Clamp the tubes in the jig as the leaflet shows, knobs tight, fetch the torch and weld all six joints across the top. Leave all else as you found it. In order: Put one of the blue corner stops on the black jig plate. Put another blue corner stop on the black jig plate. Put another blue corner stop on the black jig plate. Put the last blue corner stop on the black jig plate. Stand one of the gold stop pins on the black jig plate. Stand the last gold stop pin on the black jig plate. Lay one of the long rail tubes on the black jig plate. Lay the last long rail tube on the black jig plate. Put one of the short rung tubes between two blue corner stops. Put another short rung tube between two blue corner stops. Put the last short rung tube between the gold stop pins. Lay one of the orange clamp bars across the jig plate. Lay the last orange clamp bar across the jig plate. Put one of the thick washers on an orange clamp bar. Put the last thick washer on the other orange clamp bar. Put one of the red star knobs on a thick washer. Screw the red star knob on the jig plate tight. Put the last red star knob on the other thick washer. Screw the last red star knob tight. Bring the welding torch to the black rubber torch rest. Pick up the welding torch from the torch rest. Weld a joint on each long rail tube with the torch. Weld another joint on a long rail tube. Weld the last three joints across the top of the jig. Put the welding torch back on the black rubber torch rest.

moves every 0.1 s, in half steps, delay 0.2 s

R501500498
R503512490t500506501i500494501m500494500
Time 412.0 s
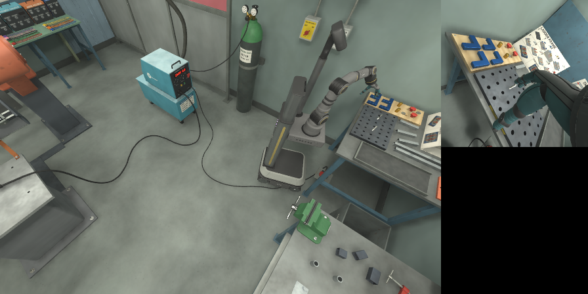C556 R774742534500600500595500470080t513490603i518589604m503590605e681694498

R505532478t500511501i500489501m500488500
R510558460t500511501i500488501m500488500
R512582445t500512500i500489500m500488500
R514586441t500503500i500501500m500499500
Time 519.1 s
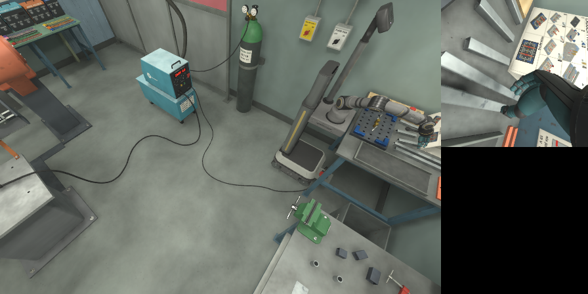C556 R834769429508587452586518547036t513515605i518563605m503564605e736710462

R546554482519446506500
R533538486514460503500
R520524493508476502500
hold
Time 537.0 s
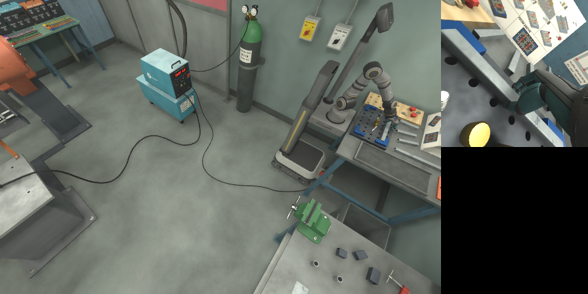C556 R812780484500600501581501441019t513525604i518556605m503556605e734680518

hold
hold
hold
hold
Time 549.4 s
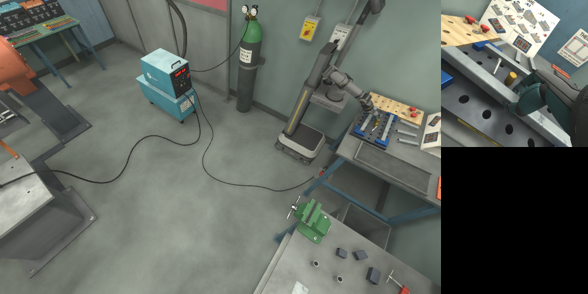C556 R784776506521596516576494436019t511523604i514554605m504555605e696709561

R491498488500504500500
hold
Rt500531486
hold
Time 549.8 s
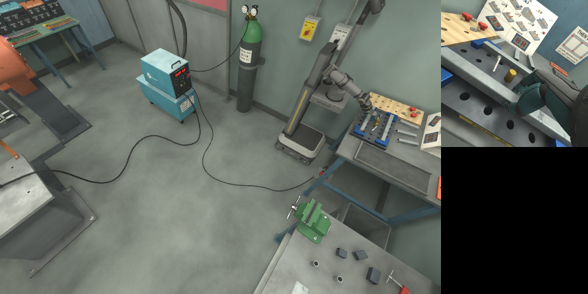C556 R783776506522596516575494434019t512523604i514554605m504555605e696709562

hold
R495502493500498500500
R497506496500494500500
R499512497500492500500
R500514500499490502500
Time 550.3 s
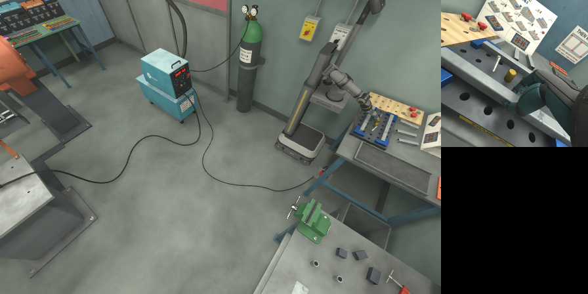C556 R783777506522596517576494435019t512523604i514554605m504555605e695709562

R496512503497490501500
R491508504499490502500
R491504504i503476490m500492497
hold
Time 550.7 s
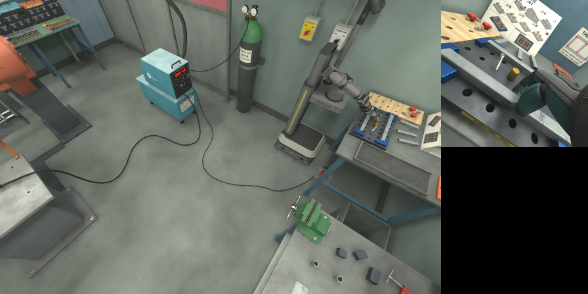C556 R783779506521596517579494439019t511523604i513554605m504555605e694711561

hold
Ri500478491
hold
Ri497480492
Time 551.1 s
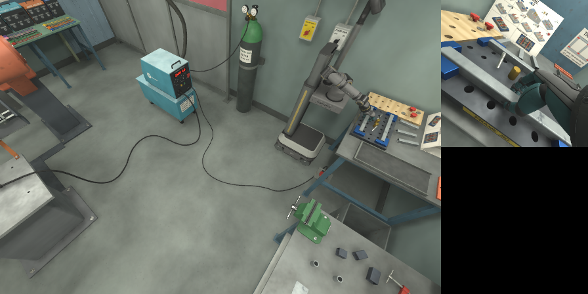C556 R782779506520596517579494440019t512523604i518555606m504555605e694712561

R498500504t499523492i494485495m500494498
Rt499508498i497495499m500498500
R497498501t501499500i501500500m501500500
Rt501498500i501500500m500501500
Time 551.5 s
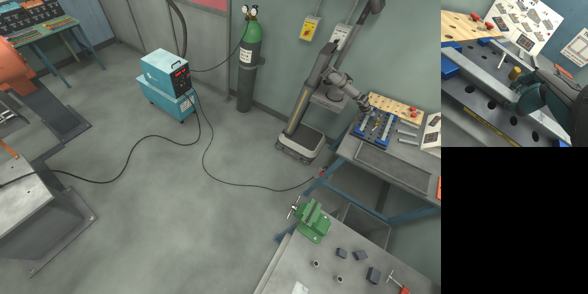C556 R782779507520596517579494439020t511523604i523556606m504556605e694712561

R498498499t500498500i500500499
R498498499t500497500i500501499m500501499
R498494499t500494500i500505499m500505499
R501478494500502500500t500493500i497508499m500509500
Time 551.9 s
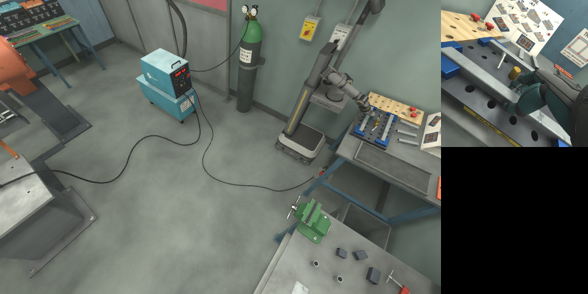C556 R782779507520596517580494440024t512521604i524559606m504558605e694712561

R508458486499508502500t501495500i496507499
R538446473499526506500i496502499m500503500
R575442459500546512500i497499500m500499500
R610442449501564514500
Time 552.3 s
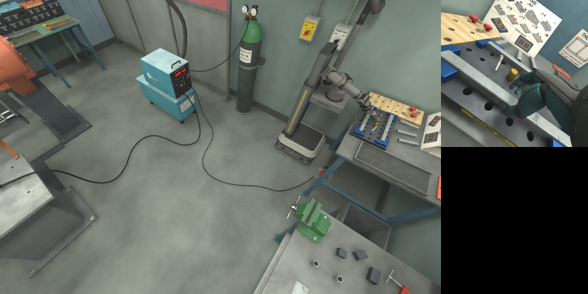C556 R782774505520597516577495437038t512515604i520566605m504566605e695709562

R629444443500572516500m500498500
R623450446498566512500i499499500
R606458456496556511500
R589462462495548509500e649464524
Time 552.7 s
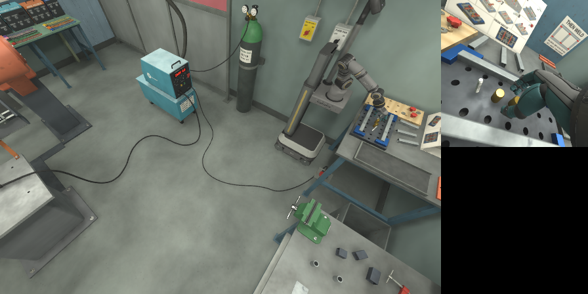C556 R796767498516598513555501417037t513515604i519564605m504564605e716691561

R572466469496540507500
R558470473495534504500
R538478480496522503500
hold
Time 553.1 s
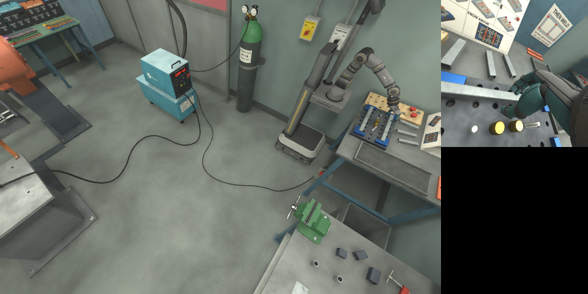C556 R810761492513599508533503405036t513515604i518564605m504564605e742682564

hold
hold
hold
hold
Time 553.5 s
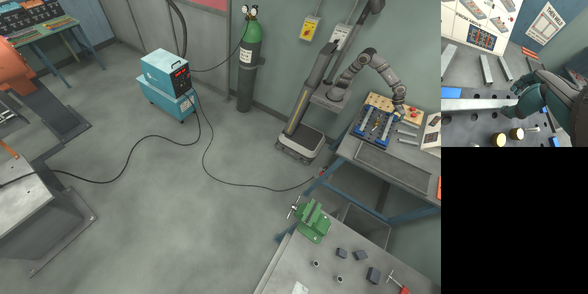C556 R814759490513599505525502403036t513515604i518564605m504564605e747683563

hold
hold
R499500502
hold
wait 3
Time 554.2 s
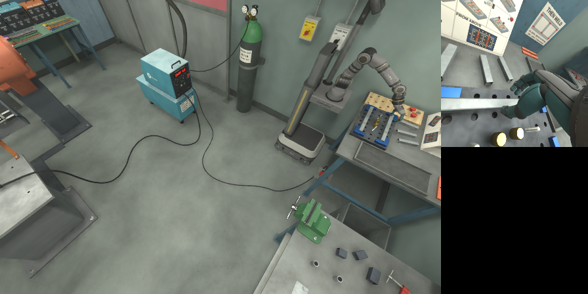C556 R814759490513599505525502403036t513515604i518564605m504564605e747682563

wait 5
R517510489501510503500
R537522479502522505500
R568540464500540509500
R591554450499554511500
R612566441497566514500
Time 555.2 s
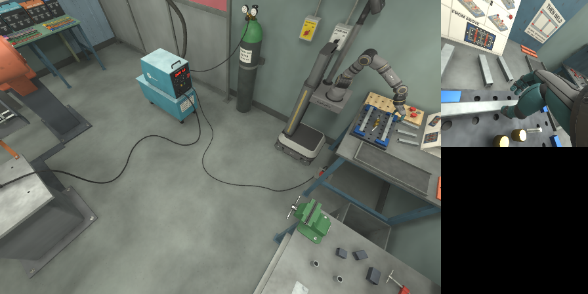C556 R816761489512599505520503402036t513515604i518564605m504564605e747683560

R620574435496572516500
R615574440496570516500
R601566448497562514500
R578552461496550511500
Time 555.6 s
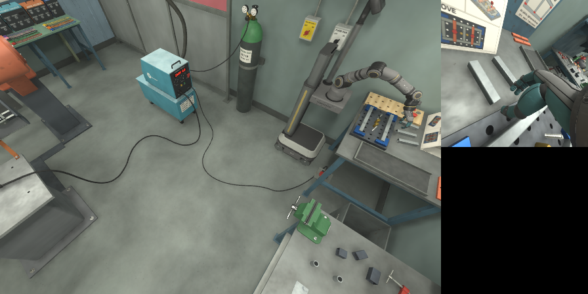C556 R833770480507600503486504401036t513515604i518563605m504564605e761695541

R557538474498536508500
R534524484497522505500
hold
hold
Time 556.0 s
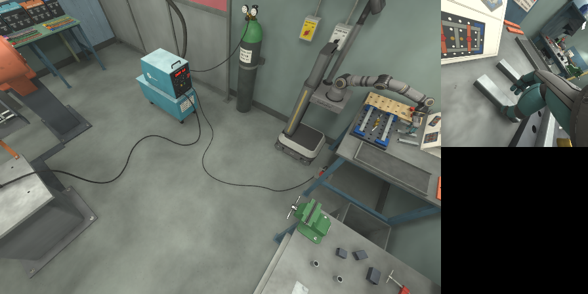C556 R845779473500600501460501409036t513515604i518563605m504564605e785718535

hold
hold
hold
R500514500t500505500i500496500m500496500
R499526502
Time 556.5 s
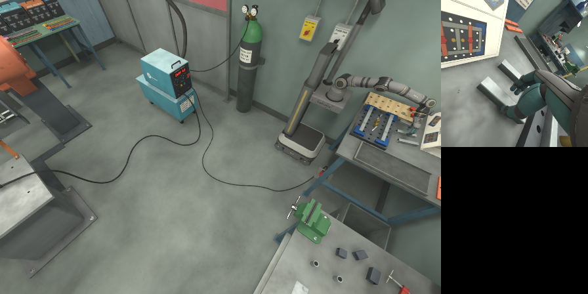C556 R846779473500600500458500409036t513515604i518563605m504564605e787720535

R501536503501498498500i500496500m500496500e496510491
R501534503t500504500i500496500m500496500
R499524502t500503500i500496500m500496500
Rt500503500i500496500m500496500
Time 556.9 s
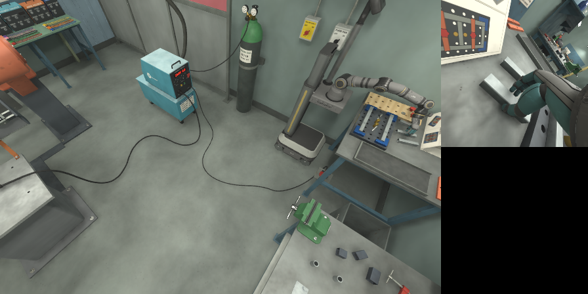C556 R846784473500600500459500409027t513519604i518559605m504559605e787721534

Rt500503500i500496500m500495500
Rt500499500i499500500m499500500
Rt501511497i500493498m500497499
Rt502523492i499486495m500494497
Rt503531487i499481493m500490496
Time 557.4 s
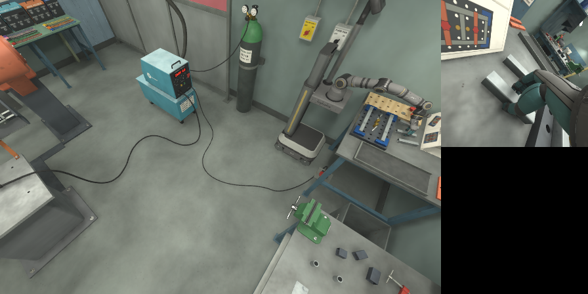C556 R846785473501600500459501409021t513522604i518556605m503556605e786721534

R498496499t503529488
R499482497t503529488i500480493m500489496
R499462497
R501434498i501480492
R494410499
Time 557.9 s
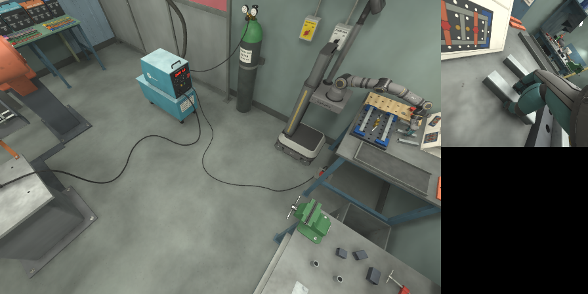C556 R846785473500600500459501409019t513524604i517555605m503555605e786721534

R465396497500504500500
R427396492500506500500
R381422488500512500500e407408504
R348454483500514500500e389406508
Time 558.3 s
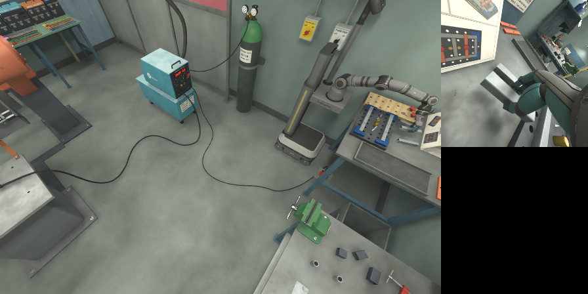C556 R843770473501600500458500409019t513523604i520554605m503555605e783713535

R327480483500518500500e384414516
R318494483500518500500e392424527
R316498482502518501500e402434538
R316500482502518501500e412442543
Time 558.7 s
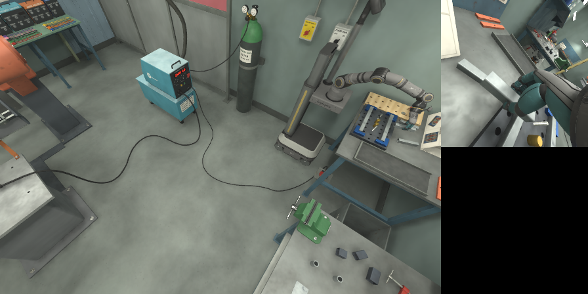C556 R822764470501600500452500412019t513523604i520554605m503555605e770702536

R316500482501518503500
R323502483501518503500
R344514485502516501500
R375528486502514501500
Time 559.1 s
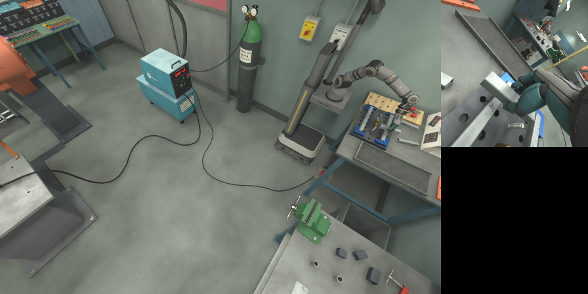C556 R794764467501600500444500417019t512523604i520554605m503555605e755692542

R420540493
R455544496
R482534499t505530487m501489496
hold
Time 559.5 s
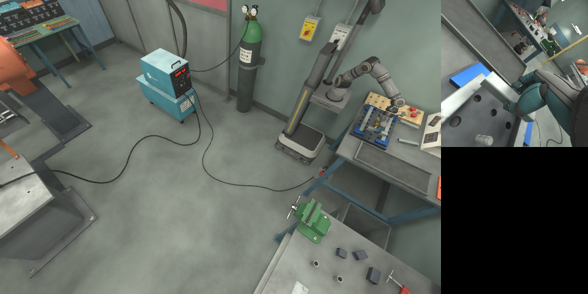C556 R774770466501600500438501421019t512523604i520554605m503555605e748689547

hold
hold
hold
R500498500499502502500
